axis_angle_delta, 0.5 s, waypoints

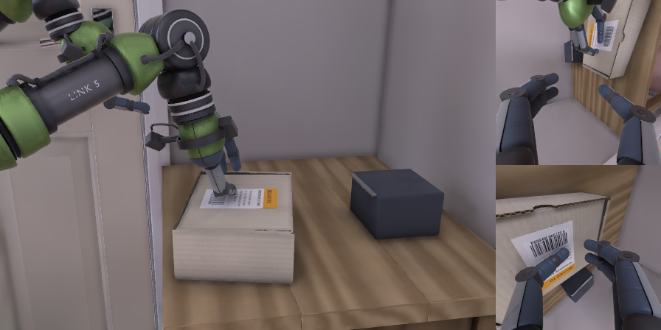R 551 16 104, 41 53 -74, 12 77 62, 22, tips 0 -23 147, 12 17 146, -12 17 147. L 446 109 231, 83 -26 -50, -47 15 -87, 59, tips 0 39 145, 12 -37 147, -12 -38 147. Base. Camera 404 -716 377, 22 92 -33, 97 -24 0

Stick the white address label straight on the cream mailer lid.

right position: -0.6 0.1 -1.1; rotation: 0.44 0.86 0.27 0.3; gripper: 2.1; thumb: 0.0 0.2 -0.1; index: 0.0 0.0 0.0; middle: 0.0 0.0 0.0
left position: 0.1 0.0 -0.1; gripper: 6.0; thumb: 0.0 0.0 0.1; index: 0.0 0.0 0.0; middle: 0.0 0.0 0.0
base: 0.0 0.0 0.0
